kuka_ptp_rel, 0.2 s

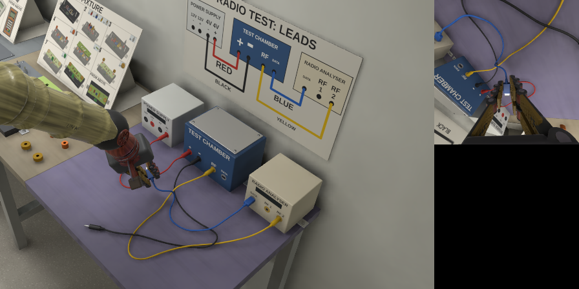R joints -16 -7 37 104 1 16 -51, 594 164 88, 47 14 -87, -82 44 -37, 16. Torso joints 64. Camera 100 -492 918, 56 50 -66, 72 -69 9

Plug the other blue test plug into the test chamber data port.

PTP_REL {A1 1.20, A2 1.44, A3 -0.51, A4 -1.67, A5 -1.29, A6 1.20, A7 8.18}
GRIP(0.0)
